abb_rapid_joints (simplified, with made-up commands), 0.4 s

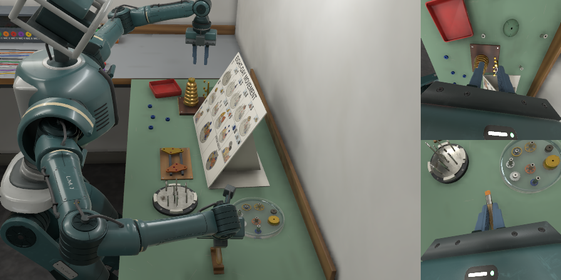R joints 74 73 -83 96 -58 69 -76, 440 -295 49, 1 62 -79, 100 -2 0, 10. L joints 106 79 -92 88 93 -104 -87, 419 498 173, 0 -1 -100, 99 -12 1, 30. Torso joints 331. Base. Camera 329 -1206 935, 7 83 -55, 100 -5 5
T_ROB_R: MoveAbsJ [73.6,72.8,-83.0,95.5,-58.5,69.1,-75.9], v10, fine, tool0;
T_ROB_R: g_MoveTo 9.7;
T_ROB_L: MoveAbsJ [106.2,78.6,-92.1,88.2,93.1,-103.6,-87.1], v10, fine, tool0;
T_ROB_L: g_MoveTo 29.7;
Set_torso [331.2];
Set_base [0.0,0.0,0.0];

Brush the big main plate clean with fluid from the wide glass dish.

T_ROB_R: MoveAbsJ [79.9,72.1,-83.6,103.1,-73.0,67.9,-47.2], v80, fine, tool0;
T_ROB_R: g_MoveTo 0.0;
Set_base [-0.1,0.0,0.0];
